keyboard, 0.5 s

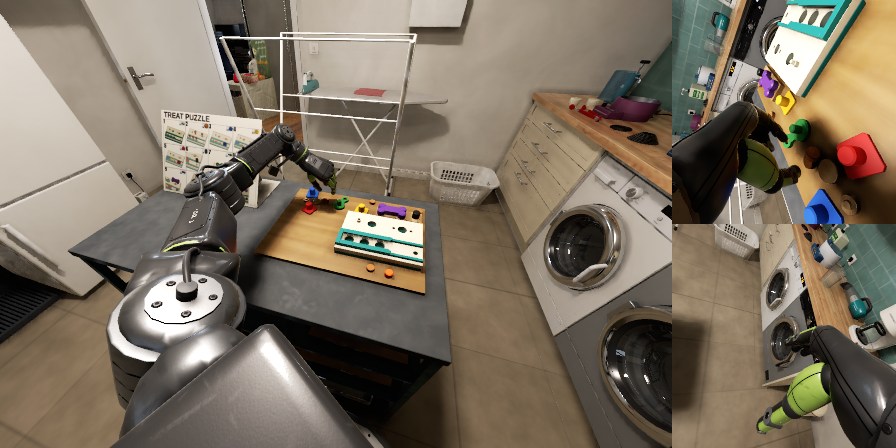R 474 162 -42, 0 100 0, 71 0 71, 96, tips 15 -12 123, 21 106 124, 4 106 125, -13 107 122, -28 104 102. L -35 438 662, 20 93 30, -90 5 43, 22, tips 15 -21 124, 15 -72 126, 7 -44 74, -10 -40 66, -21 -39 59. Base. Head 45 42. Camera 507, 0 67 74, 100 0 0

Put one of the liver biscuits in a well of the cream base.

L> a2 f16 w5 i1 e1
